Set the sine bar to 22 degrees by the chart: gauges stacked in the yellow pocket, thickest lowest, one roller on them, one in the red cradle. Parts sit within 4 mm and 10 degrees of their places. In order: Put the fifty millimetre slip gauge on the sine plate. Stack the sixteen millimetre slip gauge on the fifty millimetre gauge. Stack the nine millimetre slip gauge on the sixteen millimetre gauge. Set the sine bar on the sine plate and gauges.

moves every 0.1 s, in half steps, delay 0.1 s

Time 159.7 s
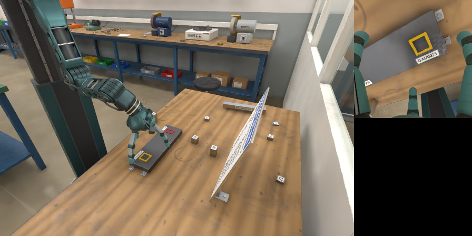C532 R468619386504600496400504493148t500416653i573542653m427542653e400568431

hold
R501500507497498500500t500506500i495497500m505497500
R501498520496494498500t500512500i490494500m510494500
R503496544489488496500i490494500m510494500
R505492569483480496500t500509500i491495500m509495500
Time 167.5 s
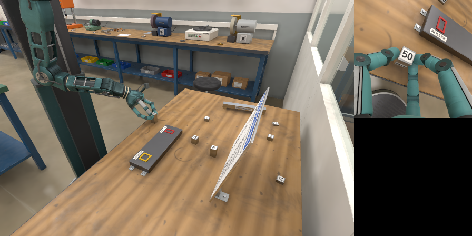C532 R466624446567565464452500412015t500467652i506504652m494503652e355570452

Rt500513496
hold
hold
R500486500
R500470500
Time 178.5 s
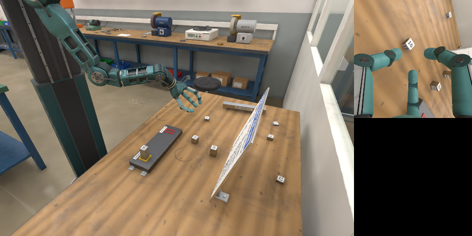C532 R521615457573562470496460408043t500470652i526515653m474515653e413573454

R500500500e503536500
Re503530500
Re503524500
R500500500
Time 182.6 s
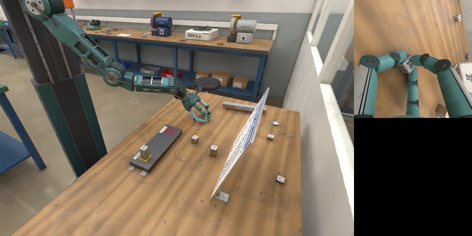C532 R537629451573562471497460408015t500479652i504502651m481511652e430572452

R499500498t500504499m505497498
Rt500505499i498499499m506496498
hold
hold
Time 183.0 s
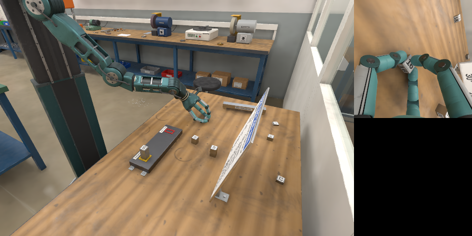C532 R537629451573562471497460408015t500479652i504502651m481511652e430572451

hold
R500486500
R499472498
R495452494
R486444486t500505498
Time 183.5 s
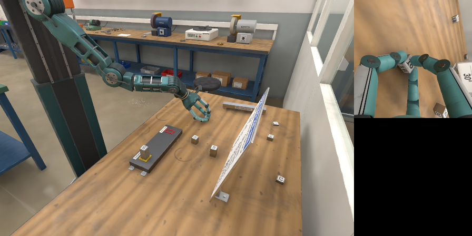C532 R537626451573562471497460408014t500479653i503502650m481511652e429572451

R466446469499502498500t500506498i498499499m507496497
R443458451t500506497m508495496
R426470437500504500500t500507497i497498498m508495496
R418476430500504500500m509494496
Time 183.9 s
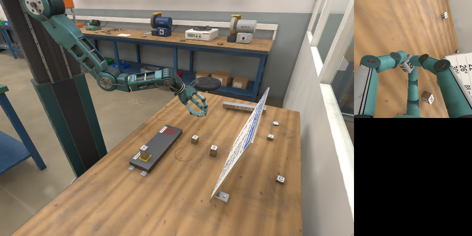C532 R528615443573561470497460408014t500480652i503502650m481511652e418579448

R416482427499504498500m508495496
R416484427499504498500
R416484427
R416482427500504500500
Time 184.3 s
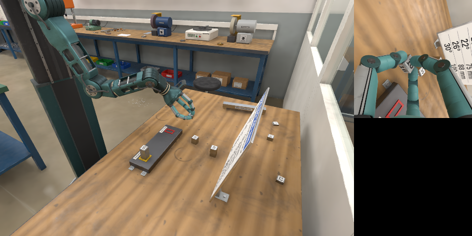C532 R511611429573561469494460409013t500480652i503502650m482511652e403585445

R417482426499504498500i498499499m508494496
R417484426499504498500
R416484427498504501500
R416484427498504501500
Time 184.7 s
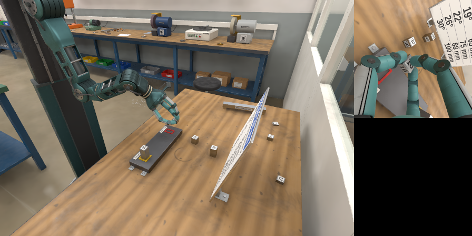C532 R493607414573560467492460409013t500480652i503502650m482511652e392588444

R416482427499504498500
R417484426499504498500
R417484426500506500500i499500500m508494496
R418484427m508494496
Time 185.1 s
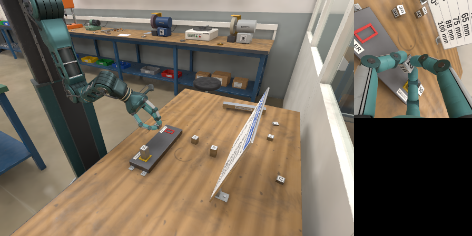C532 R477604402572560465490459409013t500480652i503502650m482511652e387589444

R424484434500504500500m508494496
R434486443m508494496
R454490458497502500500m508494496
R473494473m508493496
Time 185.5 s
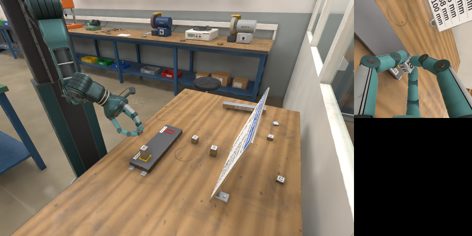C532 R461601389571560464488460409013t500480652i503502650m482511652e384589442

R488498489500502500500m508493496
Rm508493496
Rm508493496
Rm508493496
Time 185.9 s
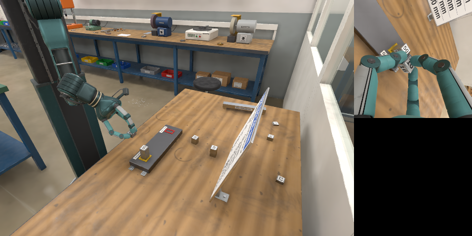C532 R458600385571559463487459410013t500480652i503502650m482511652e384589441

R502500499m508493496
R505504496i499500500m508493496
R510508494499500498500m508493496
R522514489497500497500m508493496
R533520483498500494500m508493496
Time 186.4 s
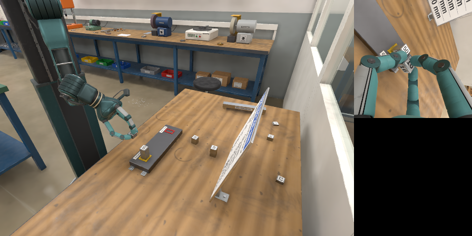C532 R459601384571559462487459410013t500480652i503502650m482511652e384589441

R539524481496500493500m508493496
R536524483496500493500m508493496
R525520487m508493496
R516518492497500497500t500507497m508493496
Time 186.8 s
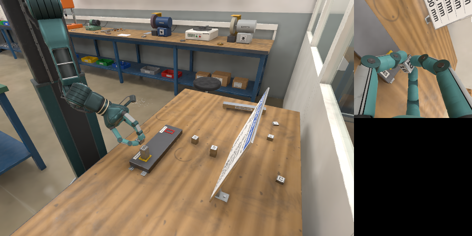C532 R466606381574555461485457411013t500480652i503502650m482511652e386588439

R509516495m508493496
R503516500m508493496
R500512500m508493496
R498510501m508493496
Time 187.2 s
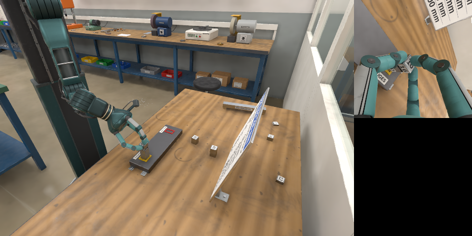C532 R468610379575554460484457411013t500480652i503502650m482511652e386588439

R500506500m508493496
Rm508493496
Ri499500500m508493496
Rm508493496
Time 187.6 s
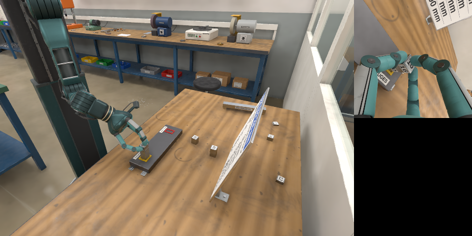C532 R468610379575553460484456411013t500480652i503502651m482511652e386588439

Rt500505498m506495497
Rt500502499m502498499
Rt500499500i501500500m499500500
Rt500499500i501501500m499501500
Rt500498500i502501500m498501500
Rt500498500i503502500m498501500
Rt500494500i508504500m495503500
Rt500490500i520511501m491505500
Rt500492500i521512501m493504500
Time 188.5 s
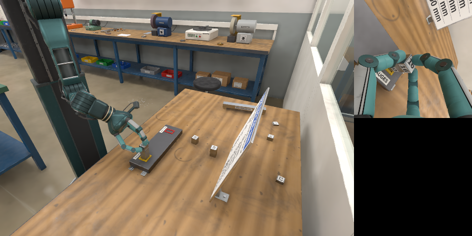C532 R468611379575554461484457411021t500476652i507504651m478512652e386588439

Rt500497500i515509501m497502500
Ri507504501m501499500
hold
hold
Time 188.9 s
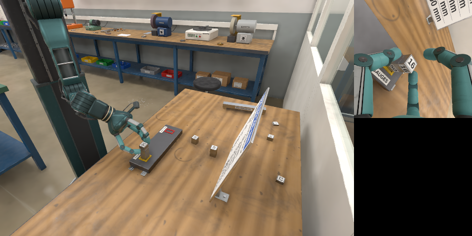C532 R468611379575554461484457411044t500469652i526515652m473515652e386588439

hold
R488494505
R476484512
R456468519
R440454516500504500500
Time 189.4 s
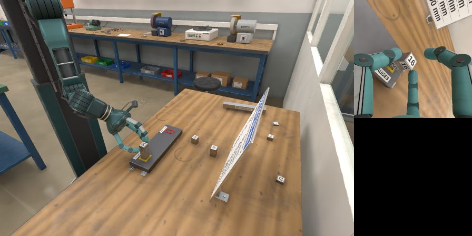C532 R466609381575554461484457411044t500469652i526515652m474515652e385588441

R443444482500510500500
R459446445500514500500
R481452412499518498500
R493460399500520500500
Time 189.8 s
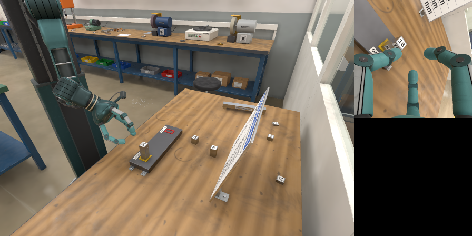C532 R455599378572553456479456412044t500469652i526515652m474515652e383589440

R498462395500520500500
R498462398499520498500
R498462400499520498500
R496462399499520498500
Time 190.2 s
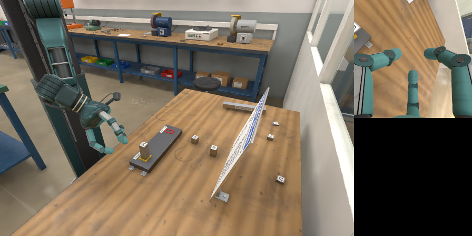C532 R454591356566553447467457416044t500469652i526515652m474515652e388585426

R497462396499520498500
R497464396500520500500
R498464398500520500500
R498462398499520498500
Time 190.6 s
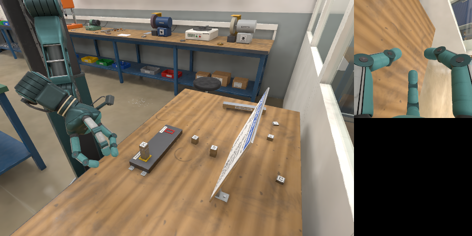C532 R452582332557552437454457422044t500469652i526515652m474515652e393576408

R496462399499520498500
R498462400499520498500
R498468410499518498500
R498472423500516500500
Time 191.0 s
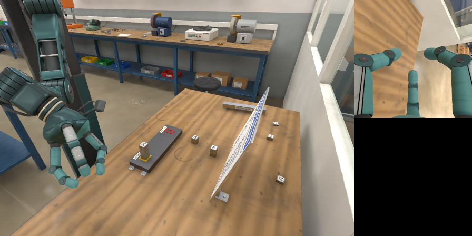C532 R451576314550552430445457429044t500469652i526515652m474515652e395568398

R499480446500512500500
R499486467
R498494486
R499498496500502500500
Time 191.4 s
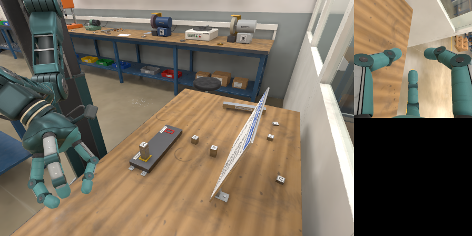C532 R451571301544552426439457434044t500469652i526515652m474515652e396560390

hold
R501500502
hold
B497500506
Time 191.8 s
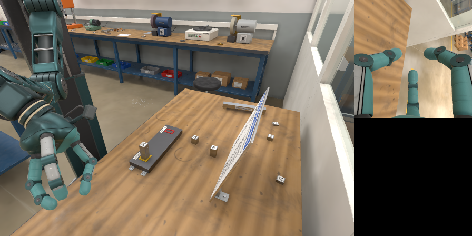C532 R450571301543552426438457434044t500469652i526515652m474515652e397560390

B493500516
B487500529
R499498506 B482499541
R501496507 B477499552
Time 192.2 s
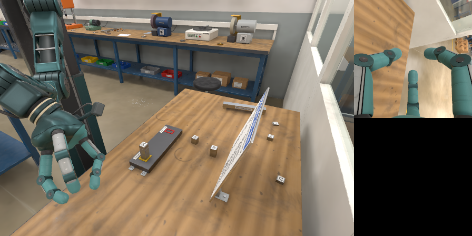C532 R455571306546552428441457432044t500469652i526515652m474515652e398560393

B473498561
R501498502 B470498568
B467498574
R500500500 B465497578
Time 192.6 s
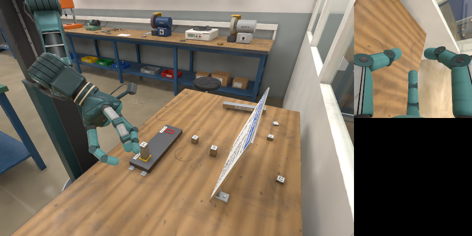C532 R473571331558552437453457423044t500469652i526515652m474515652e402560407

B464497582
R498498504499498498500 B464497582
B464497579
B465497577
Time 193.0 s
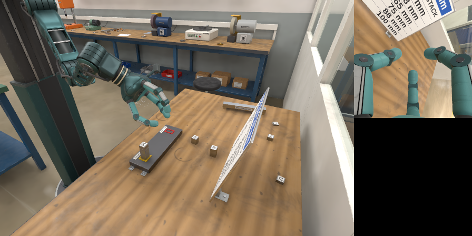C532 R490571370571551452473457414044t500469652i526515652m474515652e403560427

B468497573
R500500497 B471498566
B474498558
R502502496 B478499548
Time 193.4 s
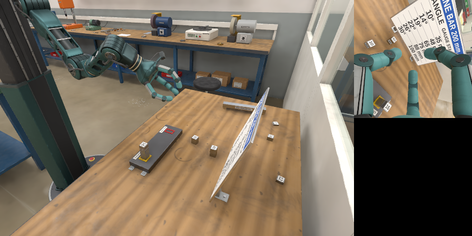C532 R497571408580551468492457410044t500469652i526515652m474515652e400560445

B482499539
B487499528
R500500497 B493499517
R501502494 B500499506
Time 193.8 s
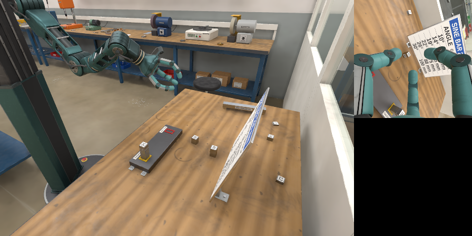C532 R497571428583551478502457410044t500469652i526515652m474515652e396560454

R502502496501502502500 B508499502
B518499503
R506502501 B529500505
B539500508
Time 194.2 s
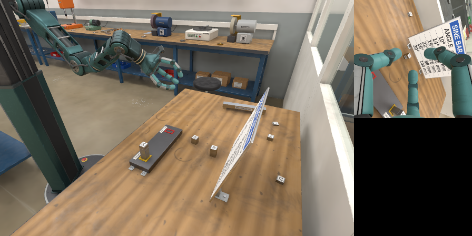C532 R500570428583551478502457410044t500469652i526515652m474515652e402560454

B547500509
B554500508
B561500508
B566501509
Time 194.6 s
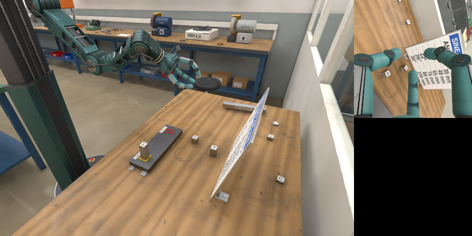C532 R522571431583551479503457410044t500469652i526515652m474515652e424560455

B569501509
B572501508
B573501506
B572501507
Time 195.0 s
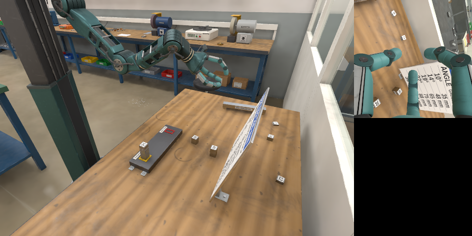C532 R547571434583551480505457410044t500469652i526515652m474515652e446560457

B570501507
B566501506
B560501505
B553501503
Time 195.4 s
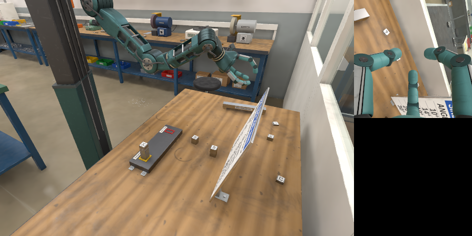C532 R578571439584552482507457410044t500469652i526515652m474515652e475560459

B546501502
B537500501
B528500500
B517500501
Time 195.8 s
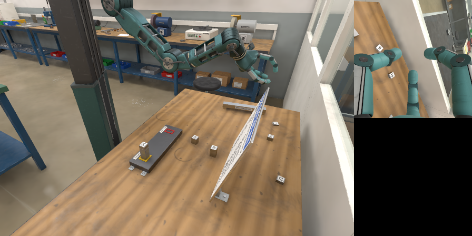C532 R600571442584552483508457410044t500469652i526515652m474515652e498560461

B508500501
hold
hold
hold
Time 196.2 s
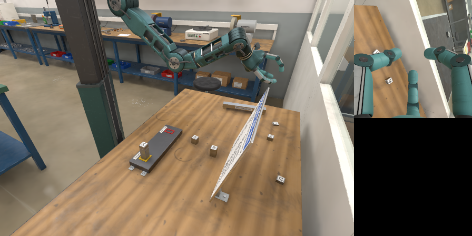C532 R603571442584552483508457410044t500469652i526515652m474515652e500560462

hold
hold
hold
hold
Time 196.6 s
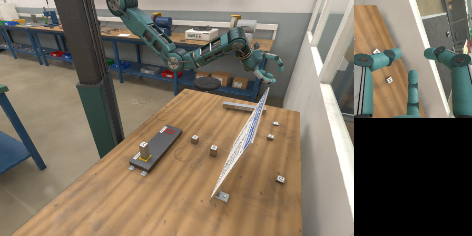C532 R602571442584552483508457410044t500469652i526515652m474515652e500560461

hold
R500502500
R500510500e500510500
R500522500e500524500
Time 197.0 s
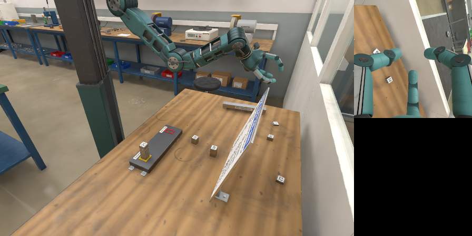C532 R602571442584551483508457410044t500469652i526515652m474515652e500560461

R500536500e500536500
R500544500e500542500
R500552500e498546501
R500552500e498548501
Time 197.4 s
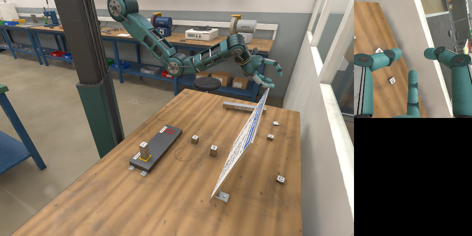C532 R602578442584552483508457410044t500469652i526515652m474515652e500566461

R500550500e498548501
R500546500e500546500
R500544500e500544500
R500544500e500544500
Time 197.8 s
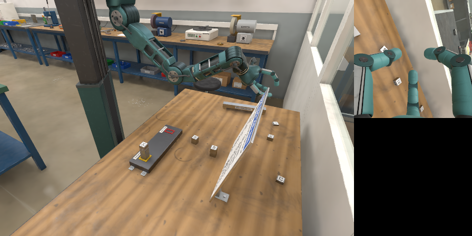C532 R602588442584551483508457410044t500469652i526515652m474515652e499576462

R500542500e500544500
R500544500e500544500
R500542500e500544500
R500544500e500544500
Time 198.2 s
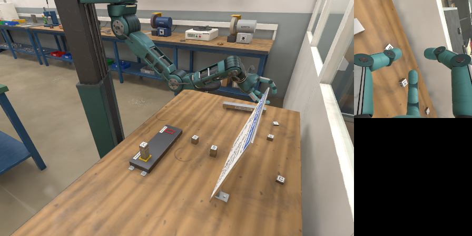C532 R602597442584551483508457410044t500469652i526515652m474515652e499585462

R498546501e500546500
R500544500e500544500
R500542500e500544500
R500542500e500544500
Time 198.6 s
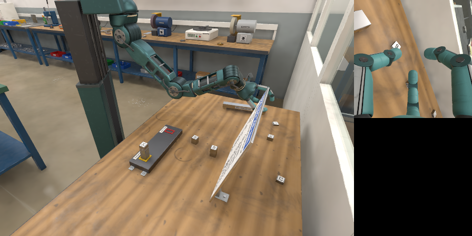C532 R602608442584551483508457410044t500469652i526515652m474515652e499596462

R500544500e500544500
R500542500e500542500
R500534500e502540499
R500522500e504532499
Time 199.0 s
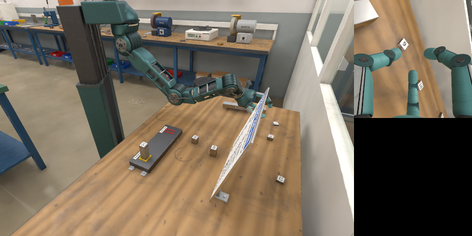C532 R602615442584551483508457410044t500469652i526515652m474515652e499603462

R500510500
hold
hold
R507506499500498500500
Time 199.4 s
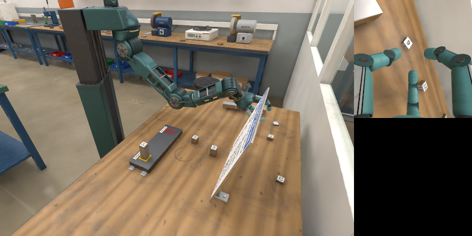C532 R602618442584551483508457410044t500469652i526515652m474515652e500607461

R519512497500496500500
R537518495500494500500
R549524496500492500500
R550526497
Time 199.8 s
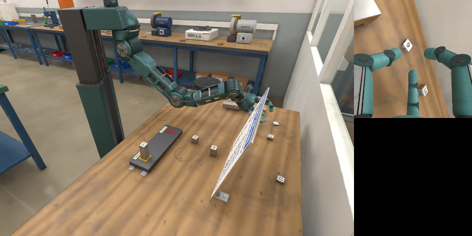C532 R606620441584551485510457410044t500469652i526515652m474515652e502604460

R541524497500496500500
R539522496
R536520496
R529516497
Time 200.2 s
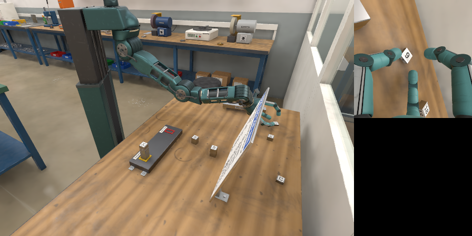C532 R616626440585551488513457410044t500469652i526515652m474515652e510592458

R519512497
R510506499
hold
hold
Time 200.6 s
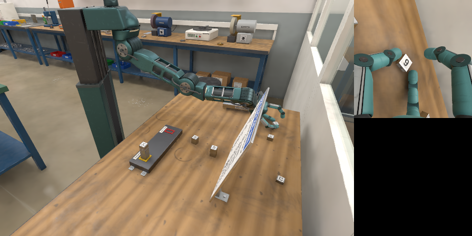C532 R620628440585551488513457410044t500469652i526515652m474515652e513586457

hold
R500506500t500505500i496498500m504498500
R500508500
R500508500t500505500i496498500m504498500
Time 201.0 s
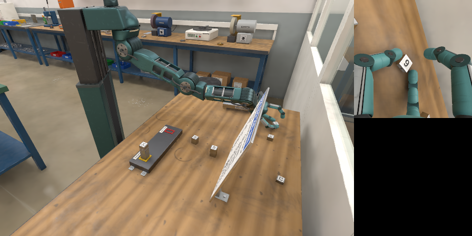C532 R620628440585551488513457410040t500472652i525514652m476514652e513586457

R500508500t500504500i496498500m504498500
Rt500504500i496498500m504498500
Rt500504500i496498500
Rt500504500i496498500m503498500
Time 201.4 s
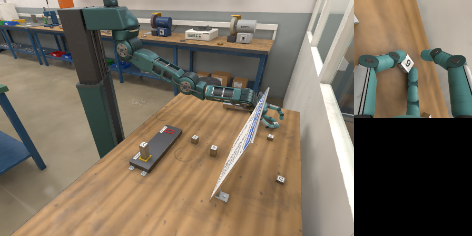C532 R620629440585551488513457410029t500478652i520512652m480511652e513586457

Rt500499500i496498500m499501500
Ri496498500
R500504500i496498500
Ri496498500
